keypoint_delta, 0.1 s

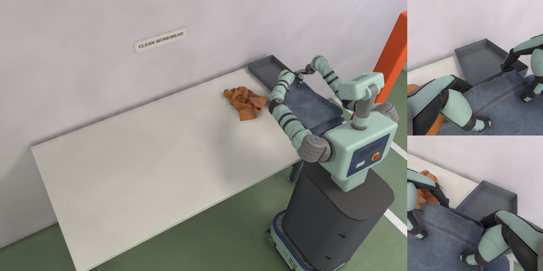R 606 1455 1729, -27 88 -39, -51 22 83, 40, tips 12 13 105, 17 65 106, 4 66 105. L 538 1455 1684, 50 86 10, 55 -22 -81, 45, tips 13 -11 105, 17 -69 106, 3 -68 105. Base. Camera 1554, 2 75 66, 100 -3 0

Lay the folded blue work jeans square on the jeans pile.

R500499499502501498492500514t500497500i500504500m500503500 L501499500498503500491501510t500503500i500498500m500498500 B500500500
